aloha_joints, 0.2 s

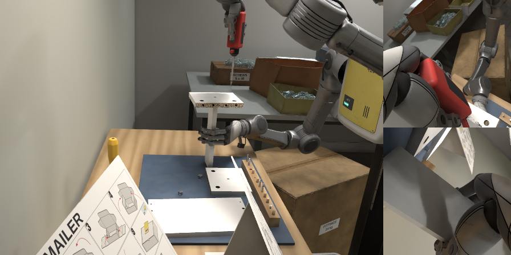R joints 0 18 -11 113 -129 19 59, 606 -142 127, 99 -16 4, 16 99 1, 23, tips 15 27 131, 26 72 133, 7 61 133, -10 69 129. L joints 106 33 -54 77 134 -91 -37, 533 -80 479, -7 5 -100, 51 86 1, 35, tips 14 -25 134, 27 -76 135, 8 -76 135, -11 -46 60. Torso joints 682. Base. Camera 805 1023 590, -13 -93 -35, -99 12 6
[1.859, 0.570, -0.937, 1.352, 2.346, -1.589, -0.649, 0.34, 0.014, -0.025, 0.134, 0.027, -0.076, 0.135, 0.008, -0.076, 0.135, -0.011, -0.046, 0.060, 0.000, 0.316, -0.189, 1.976, -2.249, 0.335, 1.024, 0.22, 0.015, 0.027, 0.131, 0.026, 0.072, 0.133, 0.007, 0.061, 0.133, -0.010, 0.069, 0.129, 0.682, 0.000, 0.000, 0.000]

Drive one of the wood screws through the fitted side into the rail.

[1.892, 0.453, -0.951, 1.155, 2.298, -1.631, -0.727, 0.20, 0.018, -0.071, 0.114, 0.022, -0.049, 0.126, 0.006, -0.051, 0.124, -0.011, -0.046, 0.060, 0.000, 0.320, -0.195, 1.974, -2.249, 0.328, 1.020, 0.07, 0.008, 0.066, 0.116, 0.024, 0.058, 0.129, 0.007, 0.056, 0.132, -0.010, 0.063, 0.127, 0.683, 0.000, 0.000, 0.000]
